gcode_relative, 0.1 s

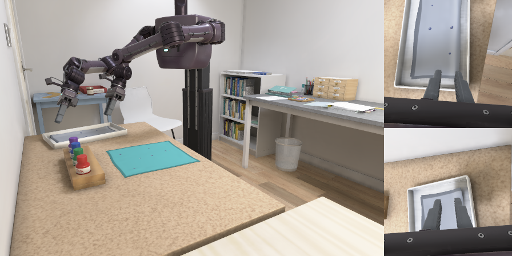R 720 -152 79, 56 17 -81, -26 -90 -36, 22. L 518 -91 81, 52 1 -85, -27 -95 -17, 22. Base. Camera 1277 905 335, -80 -54 -27, -57 82 0

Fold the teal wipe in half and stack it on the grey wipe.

T1 G91 G1 X-3.8 Y7.2 Z7.6 A-3.5 B1.3 C-1.4 S33.0
T2 G91 G1 X-1.9 Y11.8 Z7.8 A-1.5 B0.9 C-1.3 S35.5
